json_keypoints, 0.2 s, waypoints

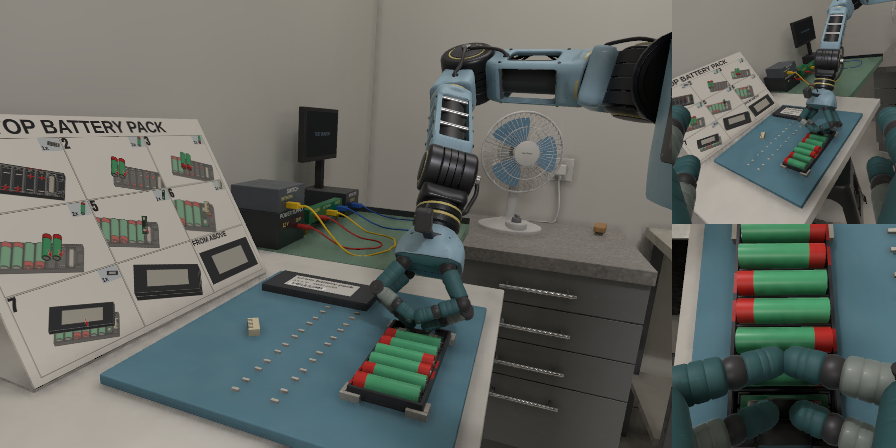R 401 -22 33, 19 55 -81, 95 -33 0, 0, tips 19 -6 108, 19 6 108, -19 11 110, -19 -11 110. L 311 329 289, 35 -94 -7, -91 -32 -26, 112, tips 19 66 131, 19 -66 131, -19 -66 131, -19 66 131. Base. Camera 474 488 276, 5 -97 -22, -100 -6 4
{"right": {"points": [378.2, -89.0, 130.6, 391.9, -19.2, 33.4, 410.8, -25.7, 33.4], "thumb": [18.6, -5.9, 108.1], "index": [18.6, 6.2, 108.2], "middle": [-18.6, 10.8, 109.8], "ring": [-18.6, -10.9, 109.9]}, "left": {"points": [269.8, 441.5, 297.4, 251.3, 308.3, 271.7, 371.3, 350.1, 306.4], "thumb": [18.6, 66.1, 131.0], "index": [18.6, -66.2, 131.0], "middle": [-18.6, -66.2, 131.0], "ring": [-18.6, 66.2, 131.0]}, "base": [0.0, 0.0, 0.000]}

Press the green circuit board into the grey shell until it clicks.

{"right": {"points": [378.2, -89.2, 126.3, 391.8, -19.4, 29.1, 410.7, -25.9, 29.1], "thumb": [18.6, -3.5, 106.5], "index": [18.6, 2.5, 105.7], "middle": [-18.6, 4.2, 105.3], "ring": [-18.6, -4.1, 105.5]}, "left": {"points": [270.1, 441.3, 297.4, 251.6, 308.2, 271.6, 371.5, 349.9, 306.4]}}
